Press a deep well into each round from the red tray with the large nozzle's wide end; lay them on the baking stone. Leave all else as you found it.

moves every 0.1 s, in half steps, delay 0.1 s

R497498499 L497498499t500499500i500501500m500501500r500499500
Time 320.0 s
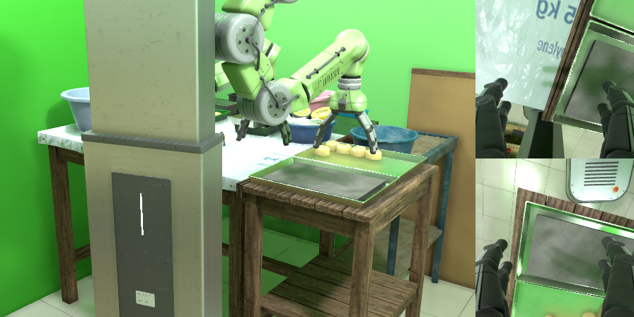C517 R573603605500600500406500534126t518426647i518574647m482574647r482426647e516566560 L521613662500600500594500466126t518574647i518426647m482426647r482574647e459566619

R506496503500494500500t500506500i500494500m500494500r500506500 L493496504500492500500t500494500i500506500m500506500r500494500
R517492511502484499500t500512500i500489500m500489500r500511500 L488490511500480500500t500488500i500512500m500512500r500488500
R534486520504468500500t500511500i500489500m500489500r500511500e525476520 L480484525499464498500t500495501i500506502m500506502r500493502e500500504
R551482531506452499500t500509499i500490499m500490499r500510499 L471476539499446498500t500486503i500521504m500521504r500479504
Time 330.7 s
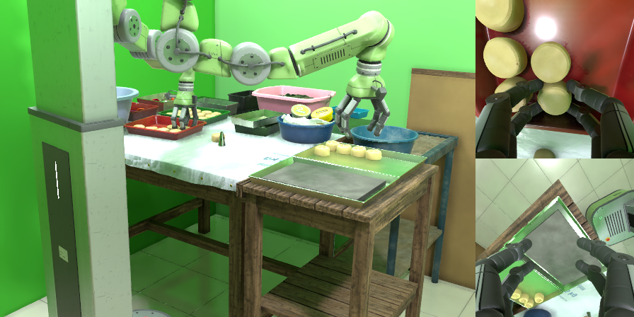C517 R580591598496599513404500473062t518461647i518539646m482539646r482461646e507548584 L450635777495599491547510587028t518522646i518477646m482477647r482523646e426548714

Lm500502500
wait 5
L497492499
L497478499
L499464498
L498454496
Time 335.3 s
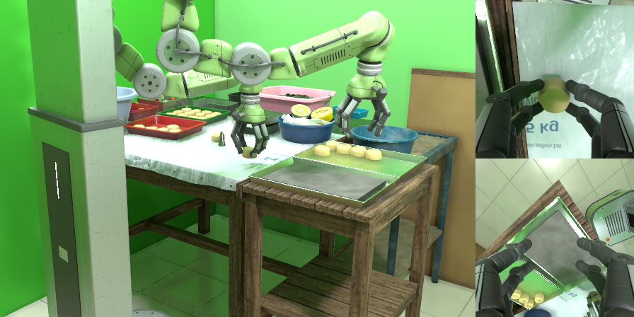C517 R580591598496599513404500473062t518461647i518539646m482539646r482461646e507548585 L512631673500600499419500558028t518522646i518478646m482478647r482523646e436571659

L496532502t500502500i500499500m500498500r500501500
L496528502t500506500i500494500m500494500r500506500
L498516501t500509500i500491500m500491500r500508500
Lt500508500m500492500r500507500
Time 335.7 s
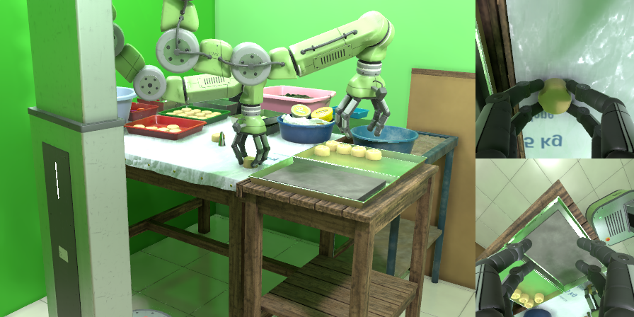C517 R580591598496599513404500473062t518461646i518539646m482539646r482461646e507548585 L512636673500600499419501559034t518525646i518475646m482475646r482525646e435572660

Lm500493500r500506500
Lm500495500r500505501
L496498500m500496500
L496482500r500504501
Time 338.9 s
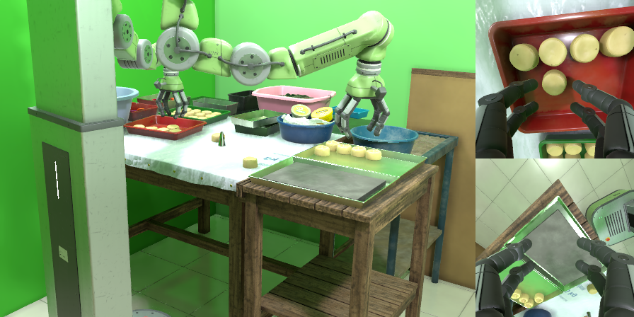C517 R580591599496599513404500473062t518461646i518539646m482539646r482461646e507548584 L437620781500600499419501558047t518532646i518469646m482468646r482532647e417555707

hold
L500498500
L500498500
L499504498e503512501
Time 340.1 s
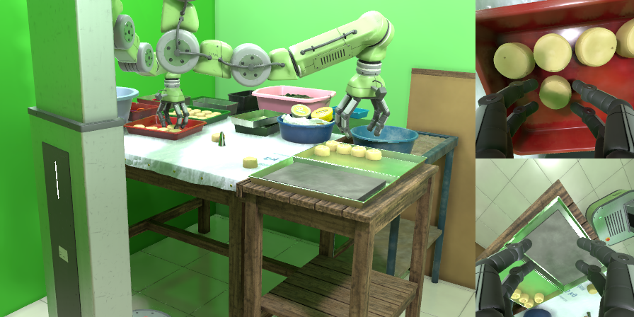C517 R580591598496599513404500473062t518461646i518539646m482539646r482461646e508549585 L438633781500600499420500560042t518529646i518471646m482470646r482529647e418559708

L499508498t500499500i500502500m500502500r500498499
Lt500497500i500503500m500503500r500496500
Lt500496500
Lt500496500i500504500m500505500
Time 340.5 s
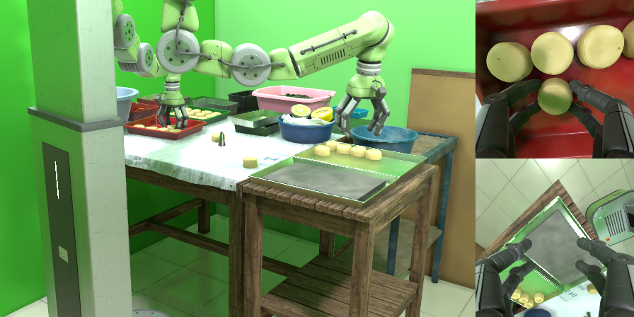C517 R580591598496599513404500473062t518461646i518539646m482539646r482461646e508549585 L438634781500600500420500560032t518524646i518476646m482476647r482524647e418559708

Lt500499500i500501500m500502500
Lt500499500i500502500r500498499
Lt500499500m500502500
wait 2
Lt500498500
Lr500498500
L499492498
L499478498i500502500
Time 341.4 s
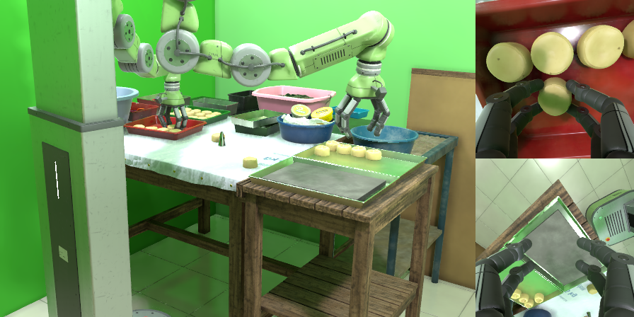C517 R580591598496599513404500473062t518461647i518539646m482539646r482461646e508549585 L438634781500600500420500560029t518522647i518477647m482478647r482522646e418559708

L499464498m500502499
L500454500
L499454498t500498499i500502499r500498499
L499460498
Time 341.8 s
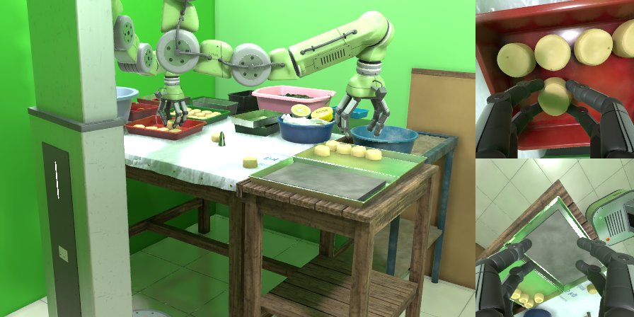C517 R580591598496599513404500473062t518461647i518539646m482539646r482461646e508549585 L438626781500600500420500559028t518522647i518478647m482479646r482521647e417558707

L497474499r500498500
L497488499t500499500
hold
hold
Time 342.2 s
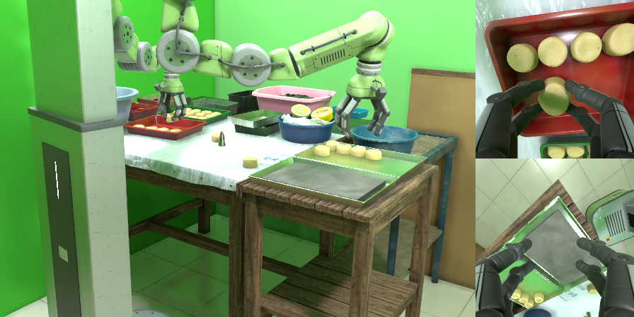C517 R580591598496599513404500473062t518461647i518539646m482539646r482461646e508549584 L438623781500600500420500559026t518521646i518478646m482479646r482521647e417558707

L509488488
L521480477
L540480457
L557484439
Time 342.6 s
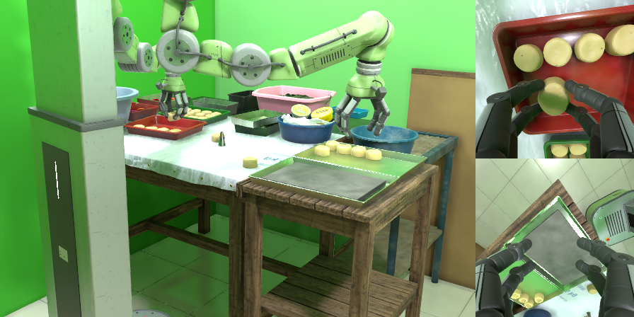C517 R580591599496599513404500473062t518461647i518539646m482539646r482461646e508549585 L443620776500600500420500559026t518521646i518479646m482479646r482520647e419559703

L569490426
L574494423
L576496422
L576498422
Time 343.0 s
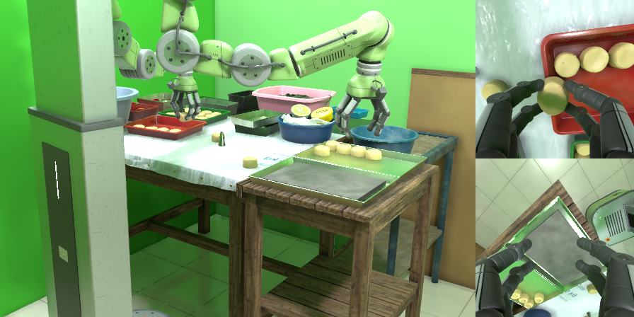C517 R580591598496599513404500473062t518461647i518539646m482539646r482461646e508549585 L456618762500600500420500560026t518521646i518479646m482479646r482520647e423564692

L574500423
L574498423
L576498422
L575498420
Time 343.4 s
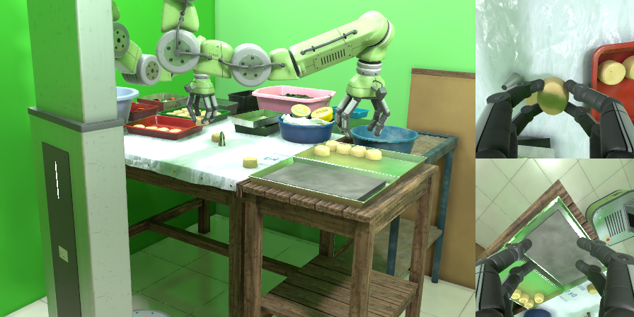C517 R580591598496599513404500473062t518461646i518539646m482539646r482461646e508549585 L473618746500600500420500559026t518521646i518479646m482479646r482520647e427566684

L573498421
L574500423
L574500423
L574498423
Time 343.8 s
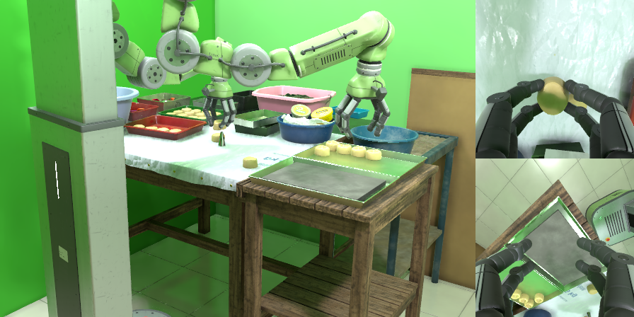C517 R580591598496599513404500473062t518461646i518539646m482539646r482461646e508549585 L489618729500600500420500559026t518521646i518479646m482479646r482520647e432567678

L574498423
L574498423
L573500421499498498500
L574504423
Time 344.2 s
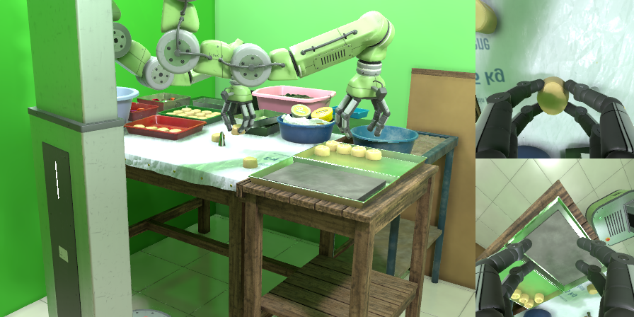C517 R580591598496599513404500473062t518461646i518539646m482539646r482461646e508549585 L508618710500600500419500559026t518521646i518479646m482479646r482520647e440566673

L572512424
L568522428
L555538442
L538550461
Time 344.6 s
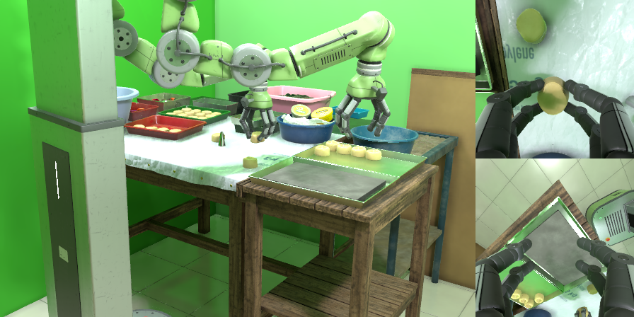C517 R580591598496599513404500473062t518461647i518539646m482539646r482461646e508549585 L521622696499600500419499559026t518521646i518479646m482479646r482520647e449564669

L518548479
L503540494i500501500
L496532500t500502500i500499500m500499500r500502499
L496526502t500507500i500494500m500493500r500507500
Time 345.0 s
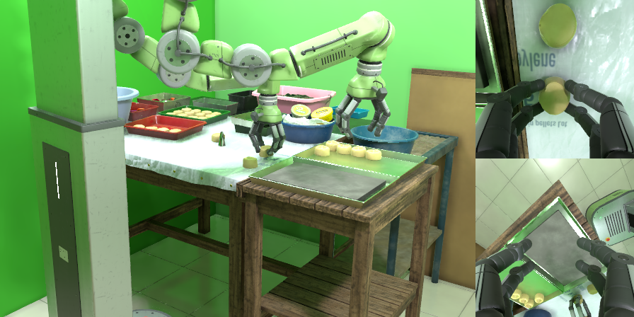C517 R580591598496599513404500473062t518461647i518539646m482539646r482461646e507549585 L525633692500600500419500559026t518521646i518479646m482479646r482520647e451564669

Lt500510500i500490500m500490500r500511500
L497504499
Lt500505500
hold
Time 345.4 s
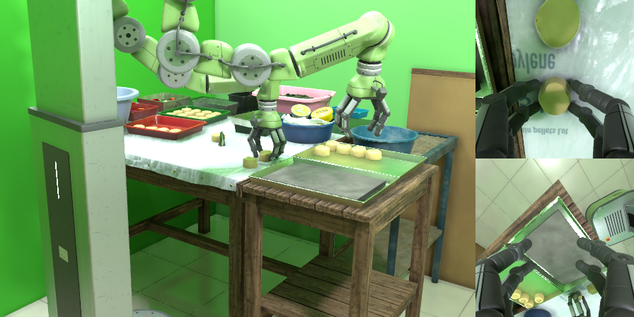C517 R580591598496599513404500473062t518461647i518539646m482539646r482461646e508549585 L525635692500600500419500559044t518530646i518470646m482470646r482530647e451564669

hold
hold
L496498502
hold
L496498502
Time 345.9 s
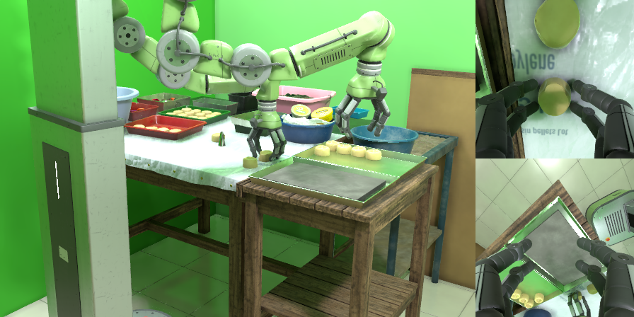C517 R580591598496599513404500473062t518461647i518539646m482539646r482461646e508549585 L525635692500600500419500559047t518532646i518469646m482469646r482531647e451564669

hold
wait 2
L497482499
L494462501
L479446507
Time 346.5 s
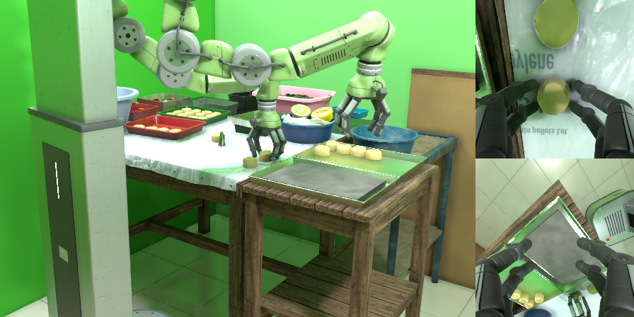C517 R580591598496599513404500473062t518461647i518539646m482539646r482461646e508549585 L525633692500600500419501559047t518532646i518469646m482469646r482531647e450564669

L457442517500504500500
L431454529498520501500
L413470537498538501500
L400484542498546501500
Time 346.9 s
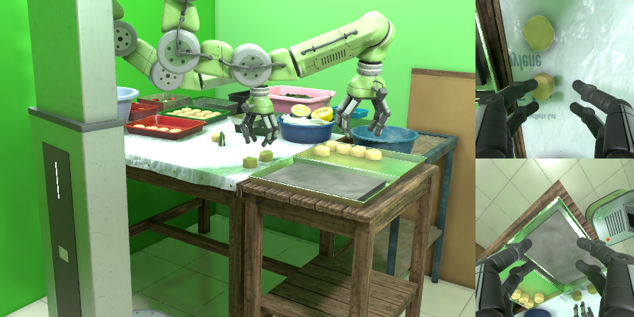C517 R580591598496599513404500473062t518461647i518539646m482539646r482461646e508549585 L512622698501600499428502570047t518532646i518469646m482469646r482531647e440568669

L396492544499548503500
L397496545499546503500
L401500548498544501500
L402502554498542501500
